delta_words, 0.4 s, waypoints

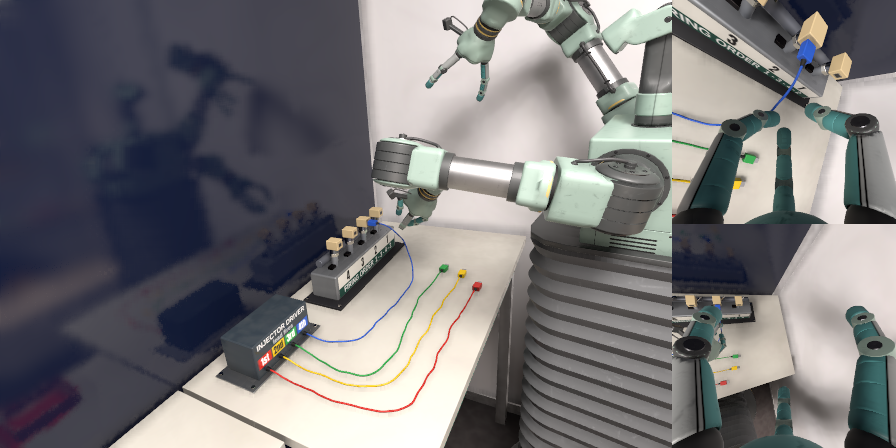R 315 66 1157, -27 68 68, 92 -3 40, 142, tips 0 -82 147, 71 41 147, -71 41 147. L 158 454 1139, -34 74 58, -36 -67 65, 26, tips 0 35 147, 12 -7 147, -12 -7 146. Base. Camera 630, -4 36 93, 99 11 0

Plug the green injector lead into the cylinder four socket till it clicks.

R near 1 L right 29 down 19 near 32 cw 29 tipright 1 open 1t500501500i500500500m499500500 B500500500
